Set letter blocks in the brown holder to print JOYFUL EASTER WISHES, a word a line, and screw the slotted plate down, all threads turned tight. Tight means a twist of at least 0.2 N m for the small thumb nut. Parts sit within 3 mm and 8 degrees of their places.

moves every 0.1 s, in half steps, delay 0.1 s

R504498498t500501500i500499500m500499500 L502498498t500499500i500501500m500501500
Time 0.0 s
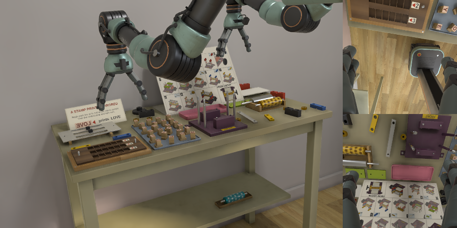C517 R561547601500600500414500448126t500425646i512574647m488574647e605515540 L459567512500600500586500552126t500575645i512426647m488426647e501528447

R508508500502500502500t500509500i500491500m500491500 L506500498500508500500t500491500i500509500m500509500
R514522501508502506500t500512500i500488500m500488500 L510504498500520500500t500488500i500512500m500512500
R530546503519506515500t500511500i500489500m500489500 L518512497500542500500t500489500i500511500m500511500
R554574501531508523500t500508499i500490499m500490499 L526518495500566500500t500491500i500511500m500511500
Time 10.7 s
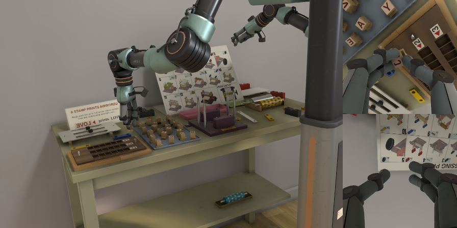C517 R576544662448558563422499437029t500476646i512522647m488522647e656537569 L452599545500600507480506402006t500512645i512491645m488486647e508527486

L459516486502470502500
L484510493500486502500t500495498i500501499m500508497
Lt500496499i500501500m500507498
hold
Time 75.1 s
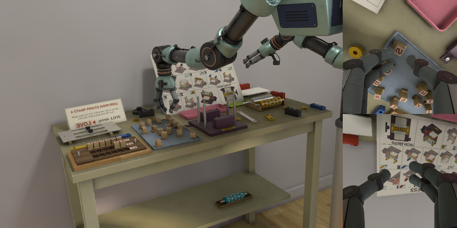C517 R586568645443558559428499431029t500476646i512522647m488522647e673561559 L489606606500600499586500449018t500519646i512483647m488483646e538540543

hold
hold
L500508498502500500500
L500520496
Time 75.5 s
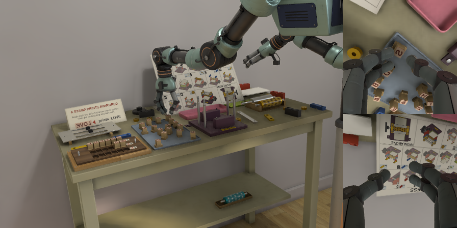C517 R586568645443558559428499431029t500476646i512522647m488522647e673561559 L489606606500600500586500449018t500519646i512483647m488483646e538540543

L500522496
L500516498
hold
hold
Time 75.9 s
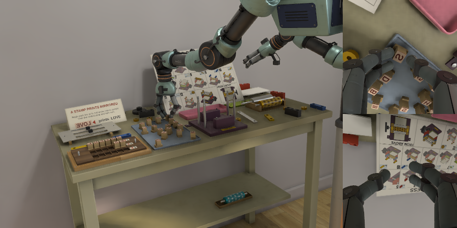C517 R586568645443558559428499431029t500476646i512522647m488522647e673561559 L489610605500600500586500449018t500519646i512483647m488483646e537539543

hold
hold
L502500498t500496500i500504500m500504500
Lt500495500i500505500
Lt500495500i500505500m500504500
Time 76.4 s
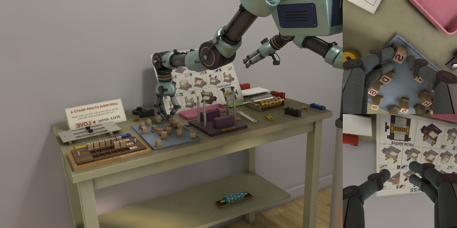C517 R586568645443558559428499431029t500476646i512522647m488522647e673561559 L489611605500600500586500449013t500516646i512485647m488485646e537540543

L500494498t500498500i500501500m500502500
L500480498t500497499i500502499
L500464496t500494497i500505498m500503499
L498446490t500492496i500507497m500505498
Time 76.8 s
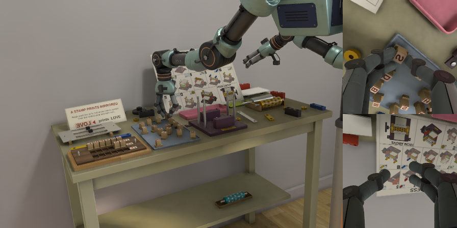C517 R586568645443558559428499431029t500476646i512522647m488522647e673561559 L489607605500600500586500449010t500514645i512486647m488487646e538540542

L491436478
L472452449500502500500t500493498i500509497m500504499
L454476422502504500500t500494498
L437490399502504500500
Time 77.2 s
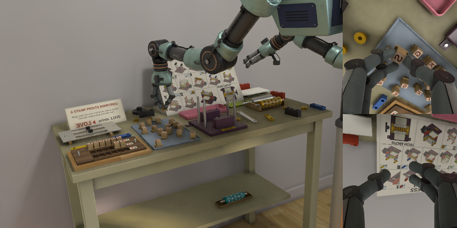C517 R586568645443558559428499431029t500476646i512522647m488522647e673561559 L483597596499600501585501448006t500512645i512486647m488492645e536545536

L428496385502504502500i500510497
L426500379502506502500
L428500383502506502500
L426498381502504502500
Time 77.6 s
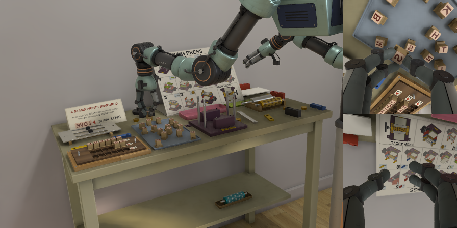C517 R586568645443558559428499431029t500476646i512522647m488522647e673561559 L467597571498600503583503445006t500512645i512486647m488493645e527550516

L428498383502504502500
L428498381502504502500
L428498383504506502500
L430502387
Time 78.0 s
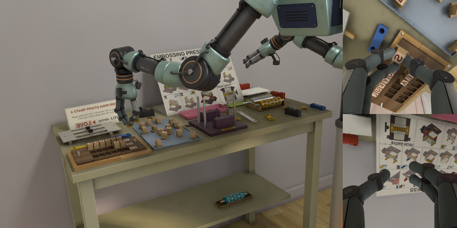C517 R586568645443558559428499431029t500476646i512522647m488522647e673561559 L451597546497600505581505442006t500512645i512486647m488493645e517547496

L437506399502504502500
L456516426t500494498i500511496m500501500
L474520453500502502500
L491512480
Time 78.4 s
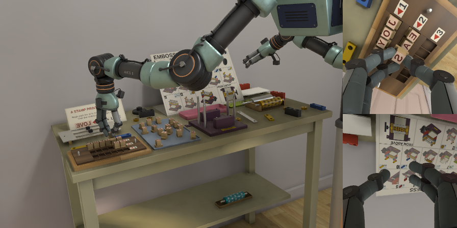C517 R586568645443558559428499431029t500476646i512522647m488522647e673561559 L440601529497600506580507440005t500512645i512486647m488493645e512542486

L498500494500500502500
hold
hold
L504498500
hold
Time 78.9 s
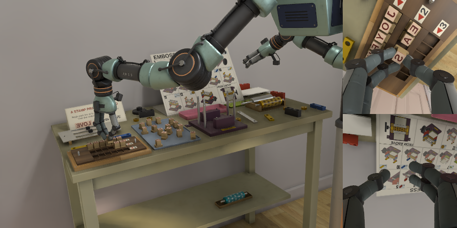C517 R586568645443558559428499431029t500476646i512522647m488522647e673561559 L440601528496600507580507440005t500512645i512486647m488494645e512542485

L504504502502500500500
L504512502504498498500
L504518502504498498500
L504520502
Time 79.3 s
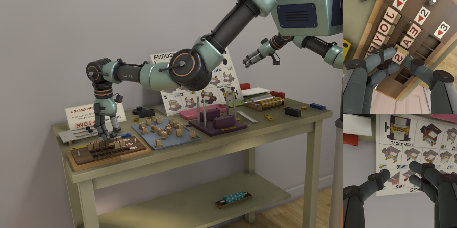C517 R586568645443558559428499431029t500476646i512522647m488522647e673561559 L440604529497600509581507441005t500512645i512486647m488494645e512542486

L504518500
L502514498
L502512498
L502510500
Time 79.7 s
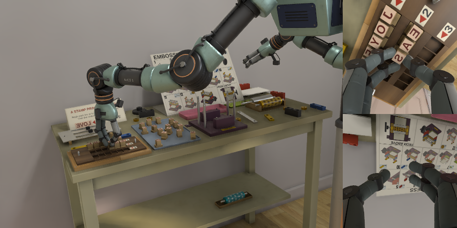C517 R586568645443558559428499431029t500476646i512522647m488522647e673561559 L440608529497600509581507441005t500512645i512486647m488494645e512543487

L502506502
hold
hold
Lt500496499i500509497
L504496500t500499500i500503499
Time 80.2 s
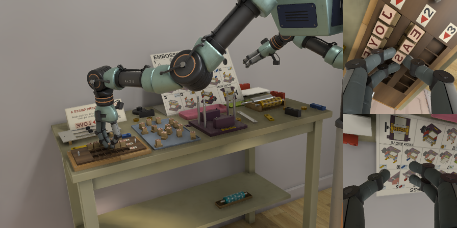C517 R586568645443558559428499431029t500476646i512522647m488522647e673561559 L440609529497600509581508441005t500512645i512486647m488494645e513543487

Lt500501500i500499500m500499500
L502492500t500502500i500498500m500497500
L502480500t500503500i500497500m500496500
L506466502500502500500t500503499i500497499m500496500
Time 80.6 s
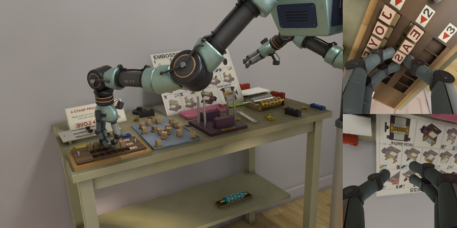C517 R586568645443558559428499431029t500476646i512522647m488522647e673561559 L440607529497600509580507441010t500515645i512484647m488492645e512543487

L523460515500510500500m500497500
L545464530498522500500t500502500i500499500m500495501
L575478552496538500500m500495501
L598490571494552498500m500495502
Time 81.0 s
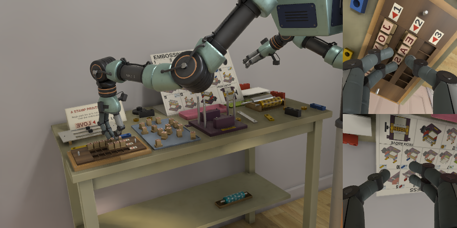C517 R586568645443558559428499431029t500476646i512522647m488522647e673561559 L450600536498600508569507428016t500517645i512482647m488487645e516546486

L610498581494556498500i500501500
L616498587494560500500t500501500m500497501
L614498585494560500500
L614500583494558500500m500499500
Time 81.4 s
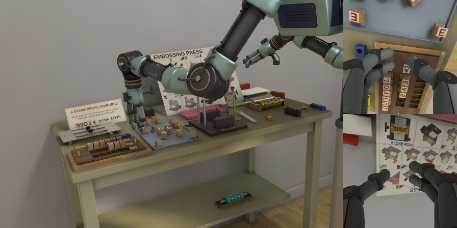C517 R586568645443558559427499431029t500476646i512522647m488522647e673561559 L470600551500600504538503407018t500518645i512482647m488484647e530556498

L595506569494548502500
L573514551496538502500
L543522528498522500500
L517524511500508500500
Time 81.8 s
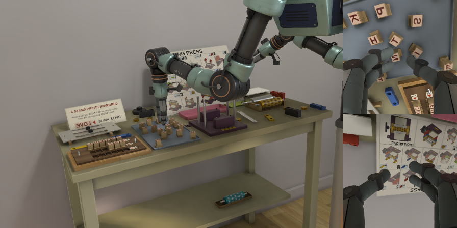C517 R586568645443558559427499431029t500476646i512522647m488522647e673561559 L489603565500600500505500400018t500518645i512483647m488483647e545560510

L504516502
hold
hold
hold
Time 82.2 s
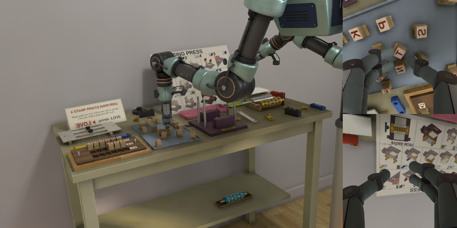C517 R586568645443558559428499431029t500476646i512522647m488522647e673561559 L490606566500600500504500400018t500518645i512483647m488483647e546560510

L498508498500502500500
L496518498
L498520498500502500500
L500516498
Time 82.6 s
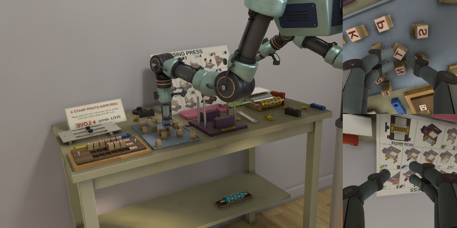C517 R586568645443558559428499431029t500476646i512522647m488522647e673561559 L489608566500600500503500400018t500518645i512483647m488483647e545560510

L502508498
hold
hold
L502500500t500497500i500505499m500504500
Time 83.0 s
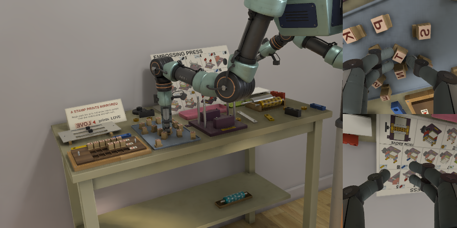C517 R586568645443558559428499431029t500476646i512522647m488522647e673561559 L489610565500600500502500400018t500518645i512483647m488483647e545560510

Lt500496500i500506499m500505500
Lt500496500i500506500
L500494498t500496500i500504500m500504500
L500482498t500499500i500501500m500501500
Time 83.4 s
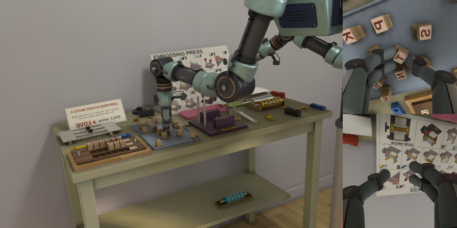C517 R586568645443558559428499431029t500476646i512522647m488522647e673561559 L489610566500600500502500400011t500515645i512487647m488488647e545560510

L500470498t500496498i500503498m500503499
L498450496500498500500t500493497i500506497m500504498
L490438490500494498500i500507497m500505498
L467448476502484498500t500493497i500508497m500504498
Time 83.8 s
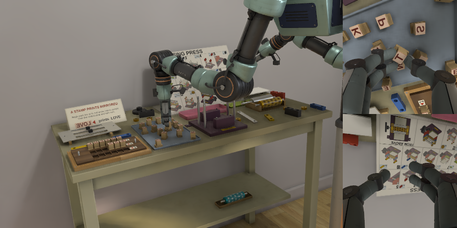C517 R586568645443558559428499431029t500476646i512522647m488522647e673561559 L488601565500600500504500400007t500513645i512487647m488491645e543559510

L444468459502472500500t500494498m500503499
L423488440504462500500
L406496428504456500500i500509497
L398498423504452500500
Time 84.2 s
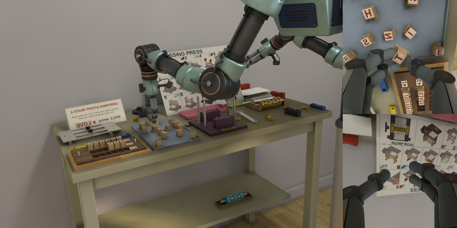C517 R586568645443558559428499431029t500476646i512522647m488522647e673561559 L472597553500600502530502405005t500513645i512487647m488494644e529555498

L398498425506450500500
L400498427506450502500
L402498427504452502500
L409502430504454504500
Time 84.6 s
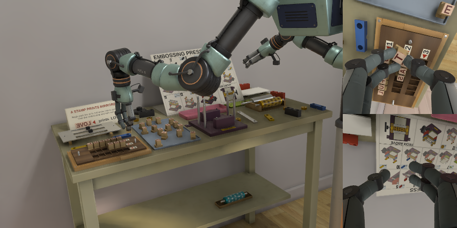C517 R586568645443558559428499431029t500476646i512522647m488522647e673561559 L450597537499600506563505423005t500513645i512487647m488494644e515545488

L419508438502458504500
L442516455502470502500
L465516474502482502500
L485510489
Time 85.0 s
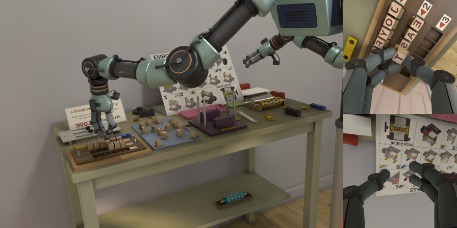C517 R586568645443558559428499431029t500476646i512522647m488522647e673561559 L436600527497600507579507440005t500513645i512487647m488494644e509540487

hold
hold
hold
hold
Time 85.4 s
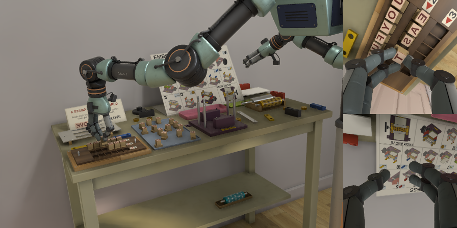C517 R586568645443558559428499431029t500476646i512522647m488522647e673561559 L435601527496600507580508440005t500513645i512487647m488494644e509539487

hold
hold
L504498502
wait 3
L502506500498498498500
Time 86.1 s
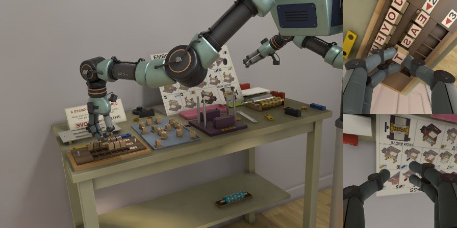C517 R586568645443558559428499431029t500476646i512522647m488522647e673561559 L435601527496600507580508440005t500513645i512487647m488494644e509540487

L502514500496498496500
L502518500498498496500
L504520498
L504516498
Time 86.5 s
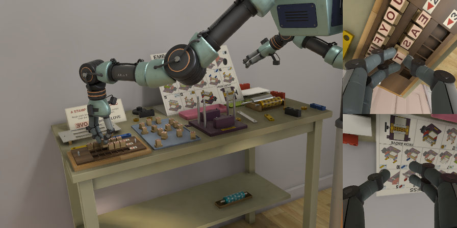C517 R586568645443558559428499431029t500476646i512522647m488522647e673561559 L435605527498600506581505441005t500513645i512487647m488494644e509539490

L504512500
L502510500
L502508500
L502504500i500510496
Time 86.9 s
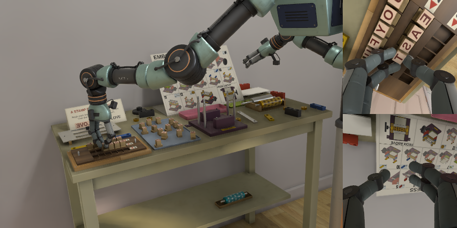C517 R586568645443558559428499431029t500476646i512522647m488522647e673561559 L435608527498600506581505441005t500513645i512487647m488494644e509539491

hold
hold
hold
hold
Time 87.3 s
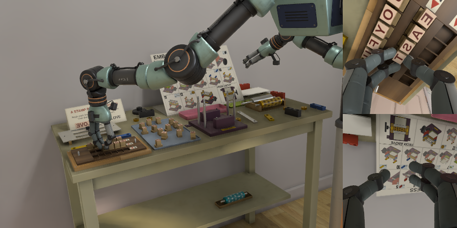C517 R586568645443558559428499431029t500476646i512522647m488522647e673561559 L435609527498600506581505441005t500513645i512487647m488494644e509539492

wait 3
L502496498t500497499i500505498
L502494498t500499500i500501500
Lt500502500i500498500m500498500
L504492500t500503500i500497500m500497500
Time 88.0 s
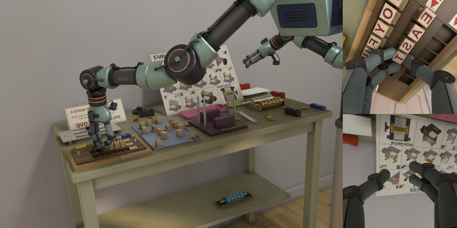C517 R586568645443558559428499431029t500476646i512522647m488522647e673561559 L435608526498600506581505441006t500514645i512486647m488494644e509539491

L504482500t500503499m500496500
L504470502t500502500i500498500
L508462508500498500500m500494501
L515460517498494500500t500501501m500494502
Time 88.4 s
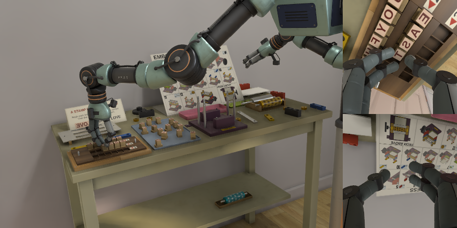C517 R586568645443558559428499431029t500476646i512522647m488522647e673561559 L436604527498600506581505441013t500517645i512483647m488490644e509539490

L532474543498488500500t500501501m500494502
L549490570498480498500
L566498591498472498500t500501500m500497501
L573496603496468498500
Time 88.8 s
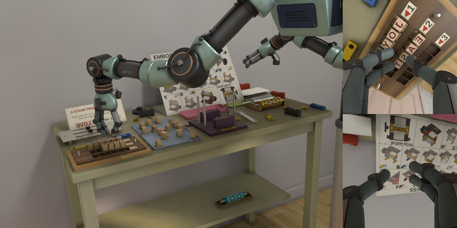C517 R586568645443558559427499431029t500476646i512522647m488522647e673561559 L443600538498600504587503451017t500518646i512483647m488485646e513544496

L579498610496468498500
L575496609496468498500
L573496601498470498500
L562498585498474498500
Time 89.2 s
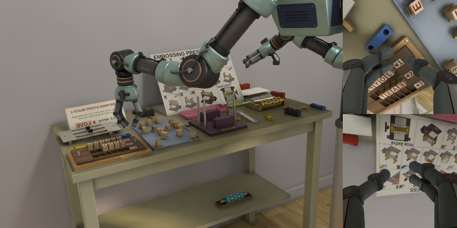C517 R586568645443558559427499431029t500476646i512522647m488522647e673561558 L461600564499600501597501476018t500518645i512483647m488483647e523548512

L543508558498482498500
L526520533500488500500
L513524513
L504522500
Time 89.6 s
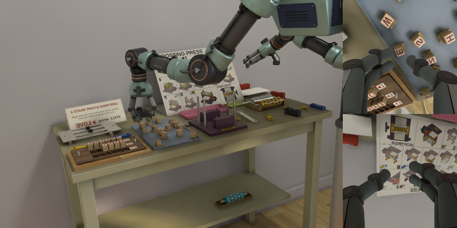C517 R586568645443558559428499431029t500476646i512522647m488522647e673561559 L467604573499600500599501486018t500518645i512483647m488483647e527549519

L502512498
L500504498
hold
L502498498
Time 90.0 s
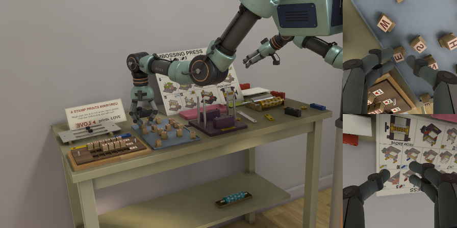C517 R586568645443558559428499431029t500476646i512522647m488522647e673561559 L467606572499600500599501485018t500518645i512483647m488483647e527549519

L502500498
L500510498500500498500
L500518500500498498500
L500520500
L500516500
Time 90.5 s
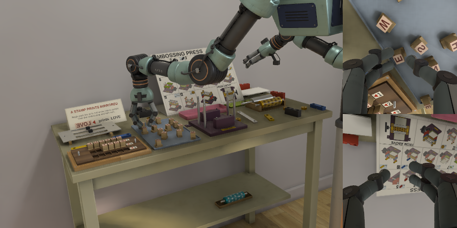C517 R586568645443558559428499431029t500476646i512522647m488522647e673561559 L467609572500600500599500486018t500518645i512483647m488483647e527548520

L502508500
hold
hold
hold
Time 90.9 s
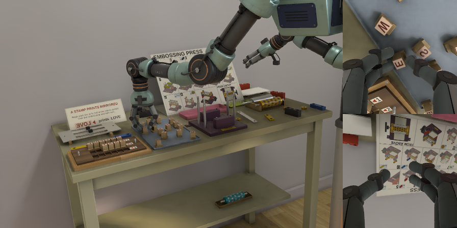C517 R586568645443558559428499431029t500476646i512522647m488522647e673561559 L467610573500600500599500486018t500518645i512483647m488483647e527548520

Lt500496500i500505500m500504500
L500500498t500495500i500506500m500505500
hold
L502494500t500499500i500501500m500501500
L502482500t500497499i500502499m500502499
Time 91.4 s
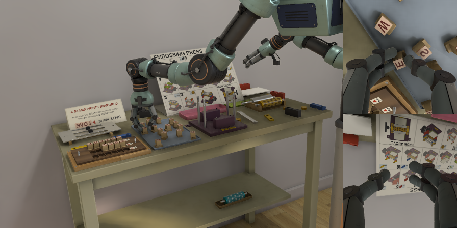C517 R586568645443558559428499431029t500476646i512522647m488522647e673561559 L467610573500600500599500486011t500515646i512488647m488486647e527548520

L502470498t500494497i500504498m500505498
L498452494500496500500t500492496i500505497m500507497
L493438488500490500500t500493497
L479446471500472502500i500504499m500508497
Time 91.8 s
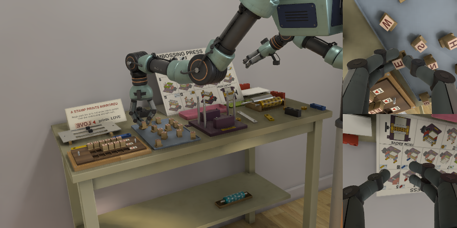C517 R586568645443558559428499431029t500476646i512522647m488522647e673561559 L466601572500600500599500490006t500512644i512492644m488486647e526548519

L464466452498452502500i500502500m500509497
L447484430498430502500
L436494419498418502500
L430498411496410504500
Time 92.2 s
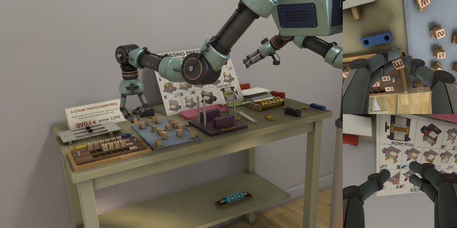C517 R586568645443558559428499431029t500476646i512522647m488522647e673561559 L455597558499600498593502537005t500512644i512494644m488486647e519546510

L430498411496408504500
L430498409496408502500
L430498409496410502500
L436502417496416502500
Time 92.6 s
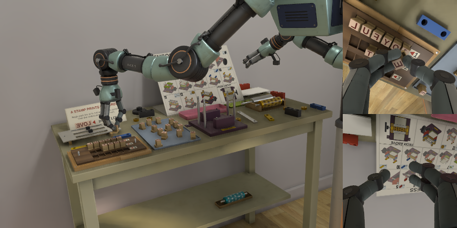C517 R586568645443558559428499431029t500476646i512522647m488522647e673561559 L439597538500600494548505587005t500512644i512494644m488486647e509538502

L445510429496426502500
L459514448496444502500
L476516469498466500500
L491510486498484500500
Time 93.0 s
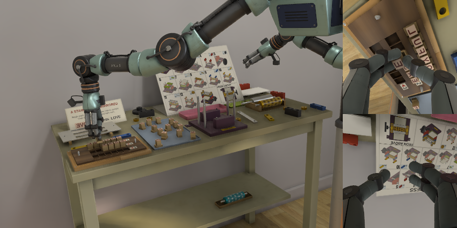C517 R586568645443558559428499431029t500476646i512522647m488522647e673561559 L430601527503600493508507599005t500512644i512494644m488486647e502530503

hold
hold
hold
L506508502
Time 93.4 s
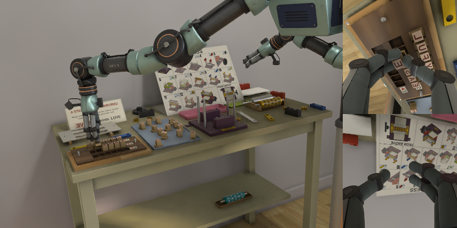C517 R586568645443558559428499431029t500476646i512522647m488522647e673561559 L429601526503600492506508600005t500512644i512494644m488486647e502529504

L508518502500502500500
L506522502
L504520500
L502516500
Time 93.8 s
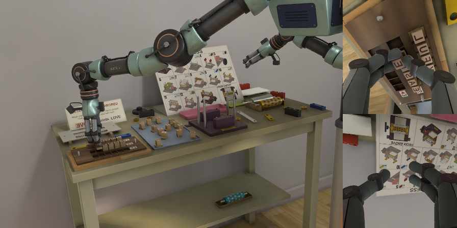C517 R586568645443558559428499431029t500476646i512522647m488522647e673561559 L430606526503600492507508599005t500512644i512494644m488486647e502528505

L502512500
L504510500
L504508498
hold
